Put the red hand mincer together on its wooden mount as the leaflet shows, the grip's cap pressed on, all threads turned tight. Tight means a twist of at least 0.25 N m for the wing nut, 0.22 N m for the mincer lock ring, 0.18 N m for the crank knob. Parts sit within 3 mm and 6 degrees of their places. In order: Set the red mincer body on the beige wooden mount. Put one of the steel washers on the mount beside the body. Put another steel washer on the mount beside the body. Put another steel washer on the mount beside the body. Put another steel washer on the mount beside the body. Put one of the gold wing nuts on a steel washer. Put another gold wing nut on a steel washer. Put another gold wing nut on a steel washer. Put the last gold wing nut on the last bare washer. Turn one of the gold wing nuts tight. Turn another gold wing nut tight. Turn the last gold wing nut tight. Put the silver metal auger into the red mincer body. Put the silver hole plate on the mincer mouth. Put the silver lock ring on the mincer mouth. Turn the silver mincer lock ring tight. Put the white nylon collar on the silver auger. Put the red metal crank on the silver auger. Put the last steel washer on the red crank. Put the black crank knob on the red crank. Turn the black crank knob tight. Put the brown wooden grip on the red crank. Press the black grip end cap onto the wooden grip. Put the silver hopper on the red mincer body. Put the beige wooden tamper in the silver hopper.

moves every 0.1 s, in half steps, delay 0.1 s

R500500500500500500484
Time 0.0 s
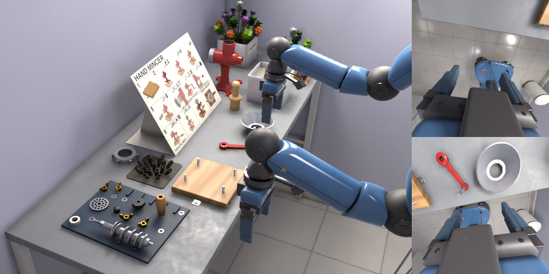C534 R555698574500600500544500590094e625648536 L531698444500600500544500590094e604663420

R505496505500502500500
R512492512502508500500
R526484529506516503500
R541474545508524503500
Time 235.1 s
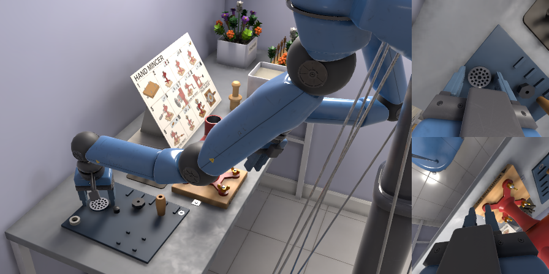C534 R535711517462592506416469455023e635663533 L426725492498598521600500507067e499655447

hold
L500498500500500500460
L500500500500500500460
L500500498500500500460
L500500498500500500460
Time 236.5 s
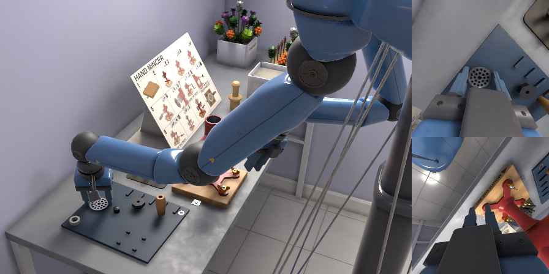C534 R535711517462592506416469455023e635663533 L426725492498598521600500507052e499655447

L504466501502500500500
L516446501509500495500
L532436501518500491500
L560444504535500484500
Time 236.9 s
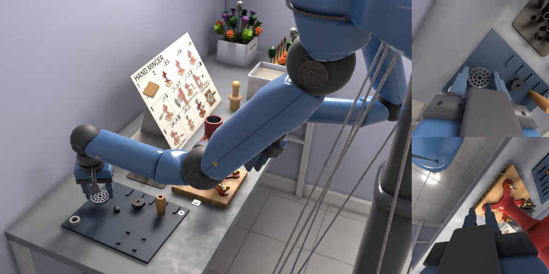C534 R535711518462592506416469455023e635663533 L428716492500597525600498507052e501656446

L586460506551500474500
L596466506558500471500
L598466506560500471500
L598466506560500471500
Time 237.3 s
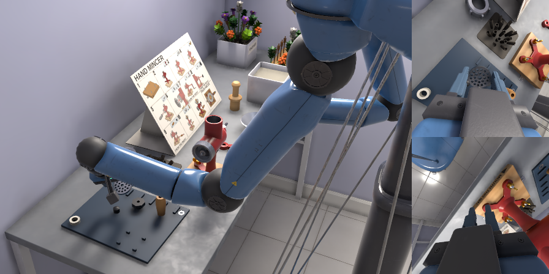C534 R535711517462592506416469455023e635663533 L449706493518576563597476502052e515666434

L596464506560498471500
L595460504560498471500
L595460502560500471500
L593460499560500471500
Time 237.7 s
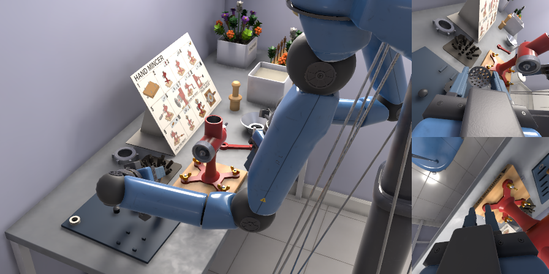C534 R535711517462592506416469455023e635663533 L470697494529536588590458487052e531672428

L592460497558500471500
L584462496553500474500
L575466498548500478500
L559478512535500484500
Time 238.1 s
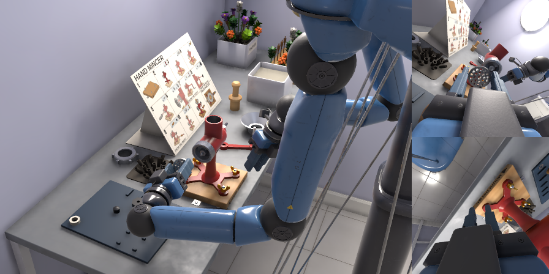C534 R535711517462592506416469455023e635663533 L489689494532493595581451469052e546673425

L540488525520500491500
L522494524509500495500
L510498516
hold
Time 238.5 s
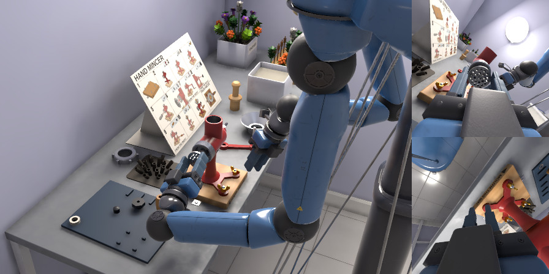C534 R535711518462592506416469455023e635663533 L495687498531482593579450464052e550673424

hold
hold
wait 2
L505500505
L509502510
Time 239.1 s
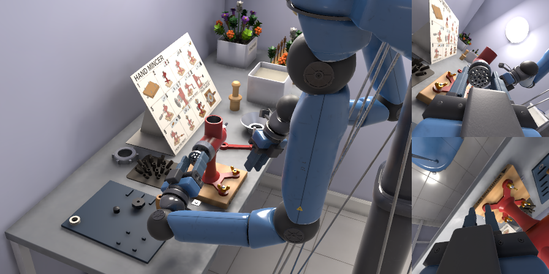C534 R535711517462592506416469455023e635663533 L495687498531483593579450464052e550673424

L508502512
L508500512
L504498511
L501496508
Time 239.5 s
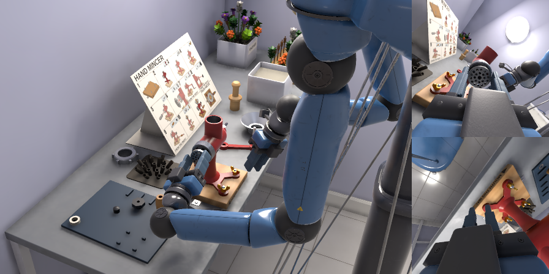C534 R535711517462592506416469455023e635663533 L497688501531482593579450464052e551673424

L501496506
L505498507
L507500509
L505500509
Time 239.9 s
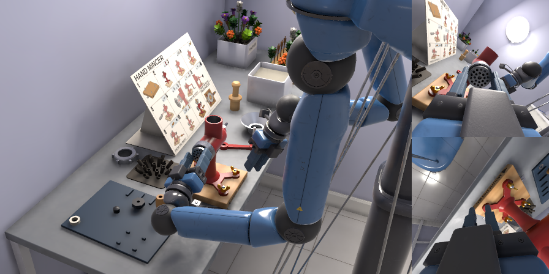C534 R535711517462592506416469455023e635663533 L497687503531482593579450464052e551673424

L503500507
hold
L502500502500500502500
hold
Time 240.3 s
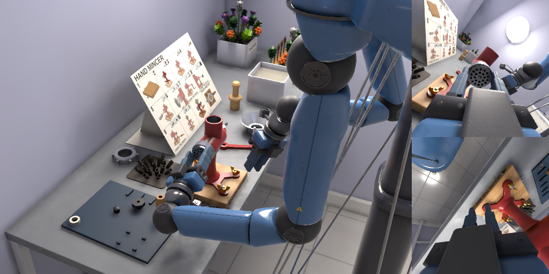C534 R535711517462592506416469455023e635663533 L497687504531482593579450464052e551673424

hold
L502500502500500500514
hold
hold
hold
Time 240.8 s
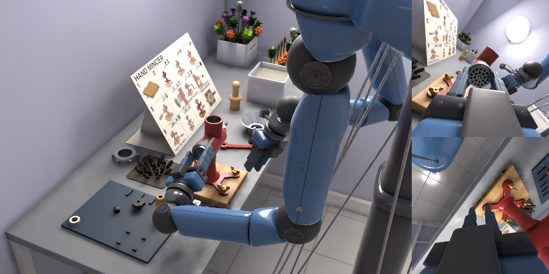C534 R535711517462592506416469455023e635663533 L497687504531482593579451464054e551673424

hold
hold
hold
hold
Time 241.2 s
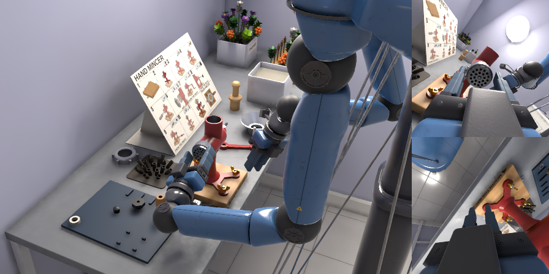C534 R535711518462592506416469455023e635663533 L498687504531482593579451464066e551673424

hold
L494500485
L487500471498500502528
L470500459491498507500
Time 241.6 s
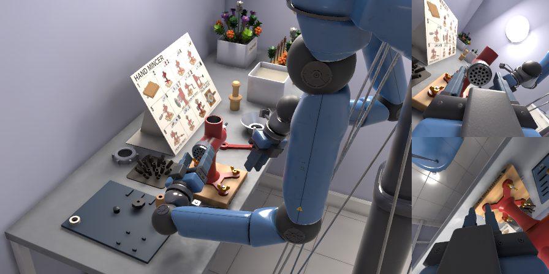C534 R535711517462592506416469455023e635663533 L497687502531483593579451464066e551673424

L456500450481496515500
L448504459469494527500
L443506474457494537500
L440504482453492541500
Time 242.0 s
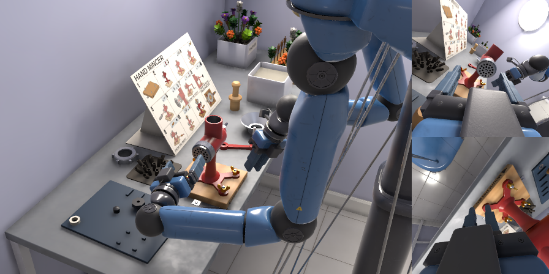C534 R535711517462592506416469455023e635663533 L487688493529505596587458476093e549673425

L438504482453492541500
L439504478453492541500
L439504476453492541500
L437504475453490541500
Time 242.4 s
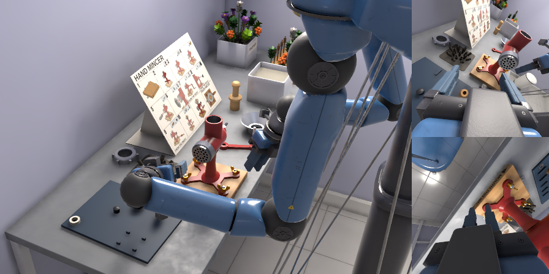C534 R535711518462592506416469455023e635663533 L473689488515546587598482493094e543673425

L435502475453490541500
L435500475455492541500
L438500473455492539500
L445498475460492534500
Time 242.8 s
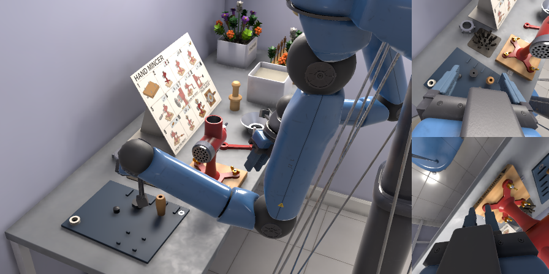C534 R535711517462592506416469455023e635663533 L457690481487577562599516500094e537673427

L457496481467494527500
L472498487479496519500
L483498491488496512500
L493500495
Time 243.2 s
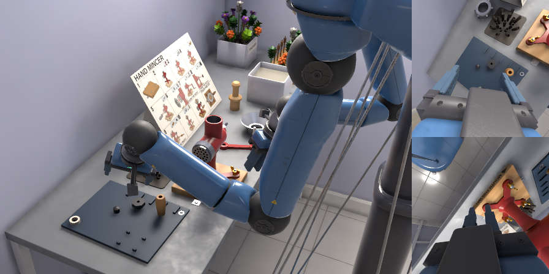C534 R535711518462592506416469455023e635663533 L450689479474584548595530500094e536672429

hold
L500500500
hold
B500499499
B501494491
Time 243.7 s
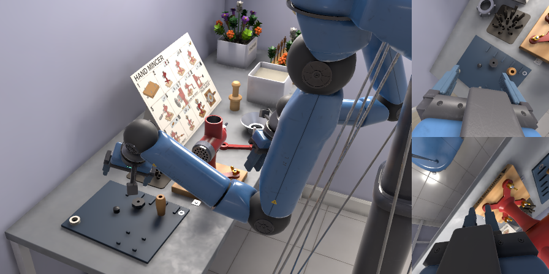C534 R535711518462592506416469455023e635663533 L450689478472584547595531500094e536672429

B502485475
L501498504498500500500 B503474459
B504465446
B505460438
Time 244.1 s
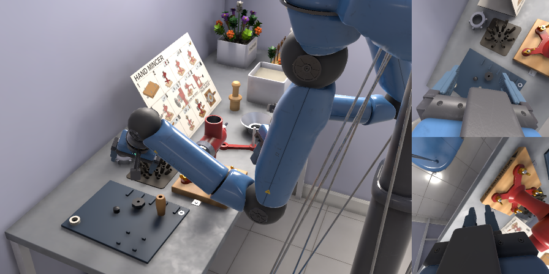C534 R544711532464593511412469465023e645663537 L455689503478584549594531489094e535672445

B504458435
L502500500 B504460438
B503466446
B502475458
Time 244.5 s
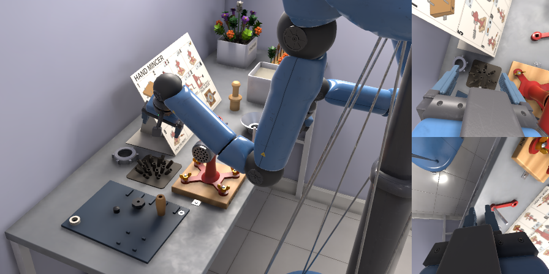C534 R565711558466592517407469482023e664663542 L472689546487585552591531471094e538672473

B501485474
B501495490
hold
hold
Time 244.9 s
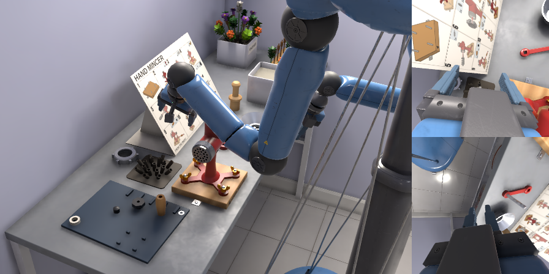C534 R571711562467592519406469487023e669663542 L477689555490584553589531467094e540672479

hold
hold
hold
hold
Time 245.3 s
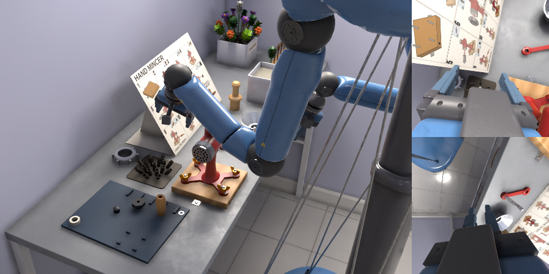C534 R570711562467592519406469487023e669663542 L476689554490584553589531467094e540672479

hold
hold
hold
L499492492495506503500
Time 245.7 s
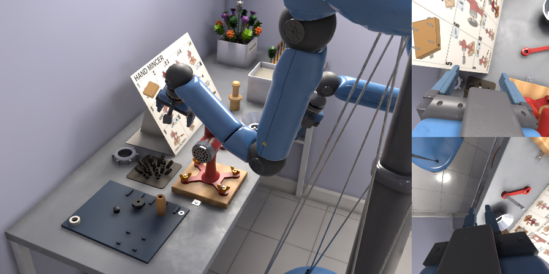C534 R570711562467592519406469487023e669663542 L476689554490584553589531467094e540672479

L497484483491514507500
L489480472484524512500
L478480464475534516500
L454492470471544515500
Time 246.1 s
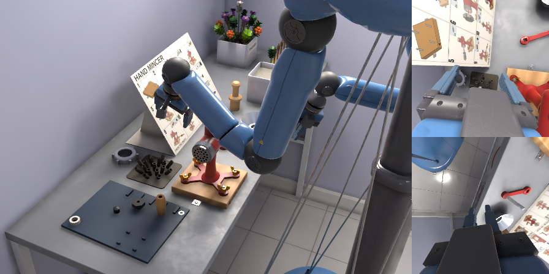C534 R570711562467592519406469487023e669663542 L474686550491588546581533452094e537672480

L434510481467548513500
L417532496468548511500
L409548509470548509500
L410562517473546506500
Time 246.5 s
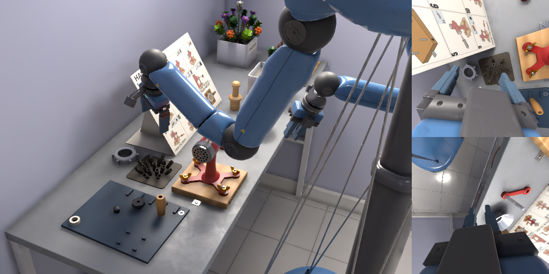C534 R570711562467592519406469487023e669663542 L456692547496597524551522417094e520665491

L415570520475544504500
L428574518477542504500
L439574516479540503500
L456564511486532502500
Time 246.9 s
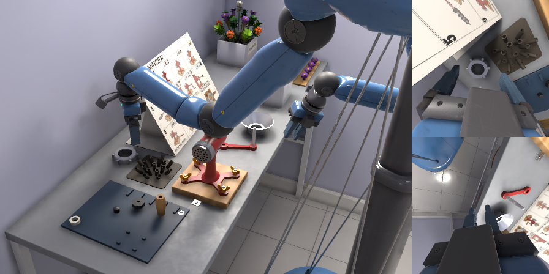C534 R570711562467592519406469487023e669663542 L441706551500600508524508403094e508657499

L471550505489524502500
L486532502494516501500
L494516501496510501500
hold
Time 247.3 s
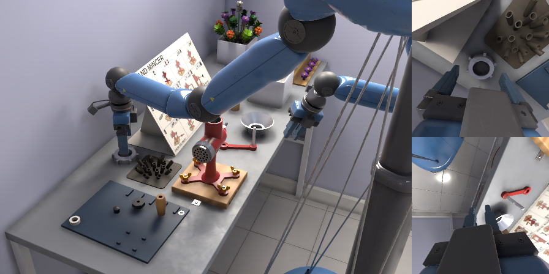C534 R570711562467592519406469487023e669663542 L436715552501600500507500400094e501649505

hold
hold
L500502500
hold
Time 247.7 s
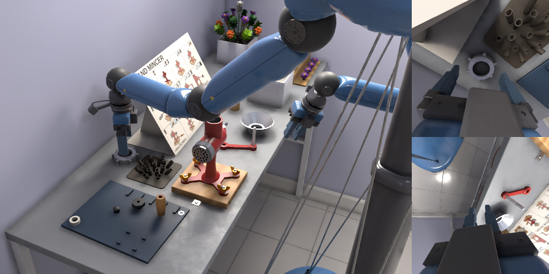C534 R570711562467592519406469487023e669663542 L436716552500600500506500400094e500649506

hold
hold
L500510498
L497522495500502500500
L497530495
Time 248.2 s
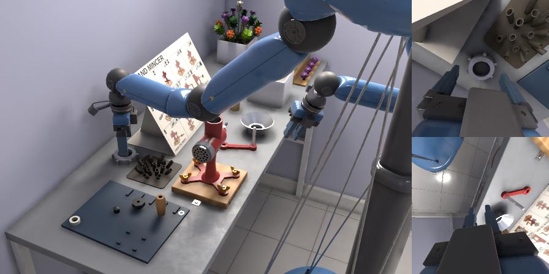C534 R570711562467592519406469487023e669663542 L436718551500600500506500400094e500649506

L496534497500502500500
L498534498
L500528500
L500518500502500500500
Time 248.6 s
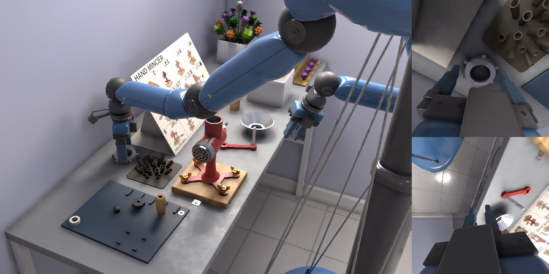C534 R570711562467592519406469487023e669663542 L435725551500600500505500400094e498647507

L500508500
hold
hold
L500500500500500500460
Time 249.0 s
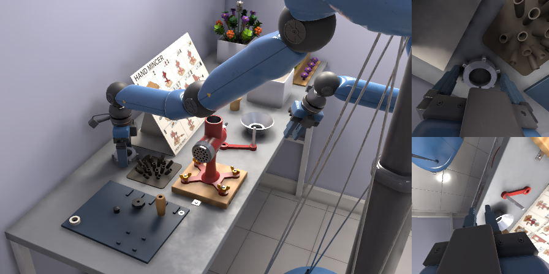C534 R570711562467592519406469487023e669663542 L435727551500600501505501400094e498647507

L500500500500500500460
L500498500500500500460
hold
L500500500500500500460
L500500500500500500460
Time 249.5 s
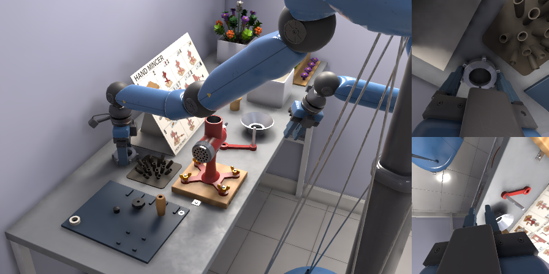C534 R570711562467592519406469487023e669663542 L435727551500600500505500400073e498647507

L500500500500500500490
L500500500500500500490
L500500500500500500490
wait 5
R510500491 L500486500
R519500481 L500470500
R532498469 L501452496
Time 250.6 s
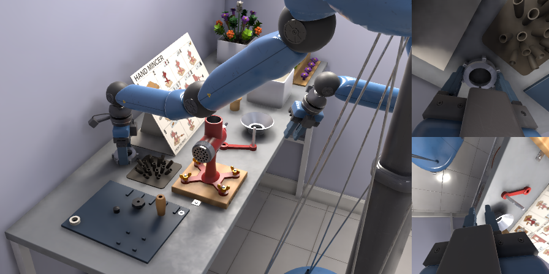C534 R571711561467592519406469487023e670662543 L435726551500600500505500400073e498647506

R538498464 L502442488
R534500469 L502452476
R522500479 L502464464
L501470445
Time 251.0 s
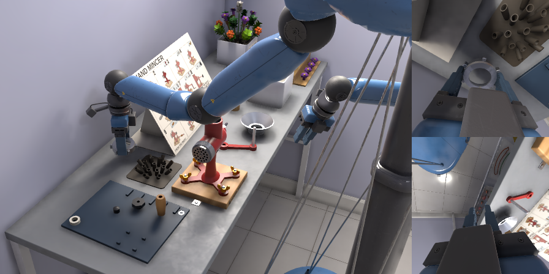C534 R578711554467592519406469487023e677658553 L435715548500600501505501400073e501651503

R501500496 L498468427
L499464411
L502460403
L502462413
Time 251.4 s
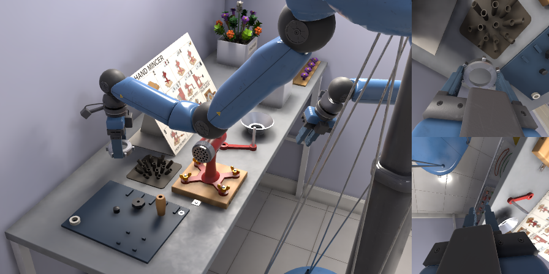C534 R579711553467592519406469487023e677657556 L435707530500600501505501400073e506658492

L501470431
L502480454
L501488472
L500494488
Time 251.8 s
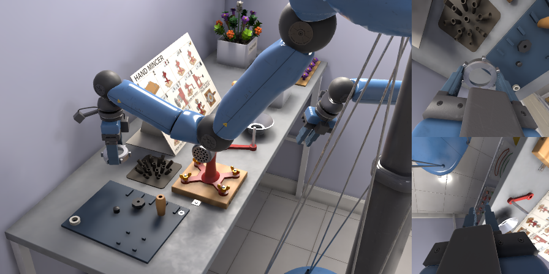C534 R579711553467592519406469487023e677657556 L435701516500600501505501400073e508661487

hold
hold
hold
B500501503
B500503511
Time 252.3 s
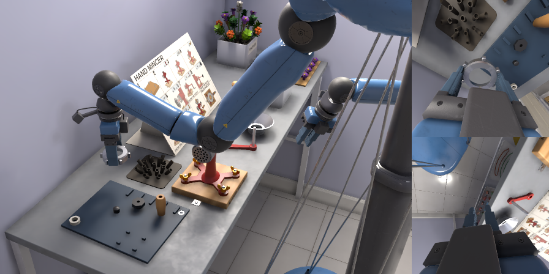C534 R579711553467592519406469487023e677657556 L435701515500600500505500400073e507661487

B500507523
B500512535
B500516546
B499519555
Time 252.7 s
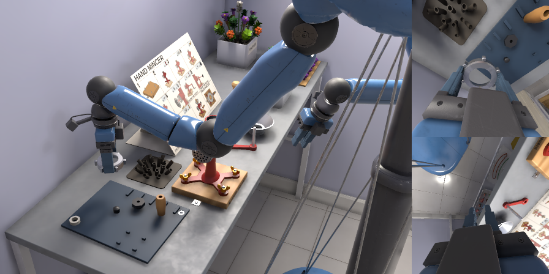C534 R572711549465592516407469479023e667657560 L432700499500600500513500401073e505660474

B499521563
B499522569
B498523573
B498524575
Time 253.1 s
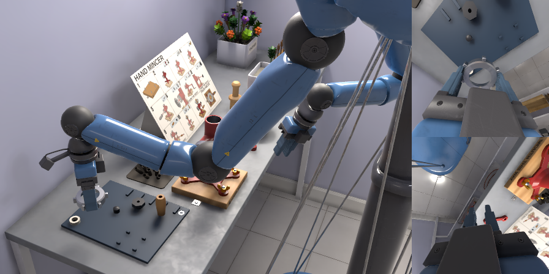C534 R555711533463593509413469461023e646657564 L428701457500600501533500405073e506660446

B498525575
B499524573
B499522569
B499520562
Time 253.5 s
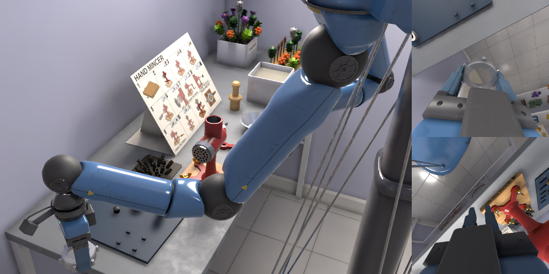C534 R541711513462593500425469442023e623657563 L434701409500600501553501415073e513660417

B499518554
B500515545
B500511535
B500507523
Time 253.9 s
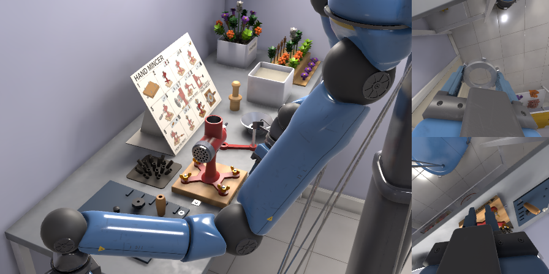C534 R534711497462592494435469431023e608657560 L445701378500600501566501425073e520661400

B500503511
L501496504498500500500
L501496504
hold
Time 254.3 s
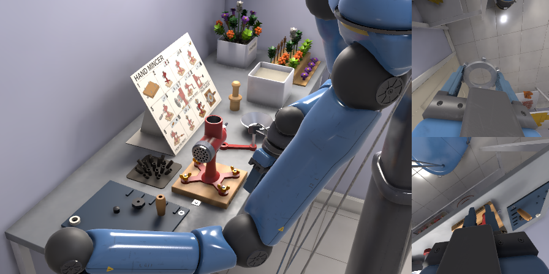C534 R533711494463592493437469429023e606657560 L448701372500600500568500427073e522661397

hold
hold
L502504512504492501500
L507510532508484501500
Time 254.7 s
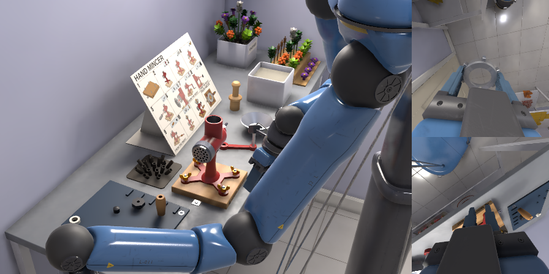C534 R533711494463592493437469429023e606657560 L448701373500600500569500428073e522661398

L514518559514470500500
L518524584521456497500
L524526597525448494500
L528524602528446490500
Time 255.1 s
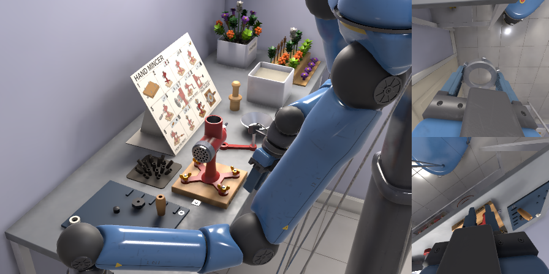C534 R533711494463592493437469429023e606657560 L451705388499599513586507449073e528665402

L530520600529446485500
L530518598530446481500
L533512597528446478500
L535508595527448474500
